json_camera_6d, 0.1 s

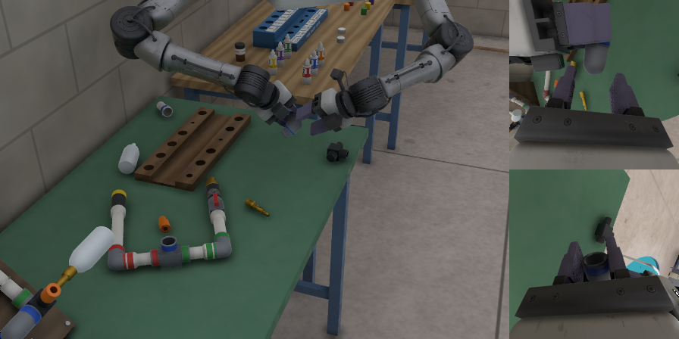R 89 -140 1657, 55 37 75, 72 -67 -19, 34. L 135 -121 1593, -76 32 56, 64 53 56, 50. Base. Camera 1730, -3 -84 -53
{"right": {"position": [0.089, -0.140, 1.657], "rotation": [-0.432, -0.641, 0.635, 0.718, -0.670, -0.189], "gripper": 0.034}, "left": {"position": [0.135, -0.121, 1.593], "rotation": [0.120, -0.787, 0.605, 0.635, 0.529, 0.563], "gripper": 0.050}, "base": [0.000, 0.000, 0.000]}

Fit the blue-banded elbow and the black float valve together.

{"right": {"position": [0.089, -0.140, 1.657], "rotation": [-0.432, -0.641, 0.635, 0.718, -0.670, -0.188], "gripper": 0.000}, "left": {"position": [0.129, -0.120, 1.597], "rotation": [0.120, -0.787, 0.605, 0.635, 0.529, 0.562], "gripper": 0.050}, "base": [0.000, 0.000, 0.000]}
